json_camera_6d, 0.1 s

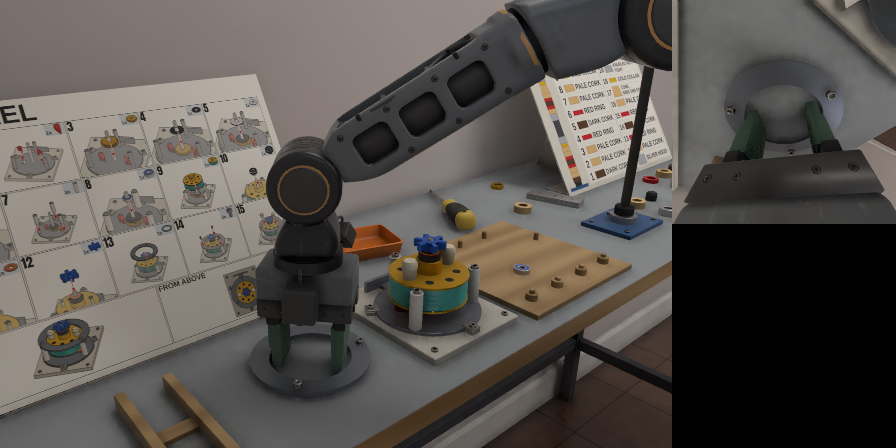R -27 133 637, 0 93 36, 98 6 -16, 51. Base. Camera 1119, -1 -93 -36
{"arm": {"position": [-0.027, 0.133, 0.637], "rotation": [0.174, -0.354, 0.919, 0.985, 0.059, -0.164], "gripper": 0.051}, "base": [0.000, 0.000, 0.000]}

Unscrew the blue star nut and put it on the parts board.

{"arm": {"position": [-0.027, 0.126, 0.634], "rotation": [0.174, -0.354, 0.919, 0.985, 0.059, -0.164], "gripper": 0.051}, "base": [0.000, 0.000, 0.000]}
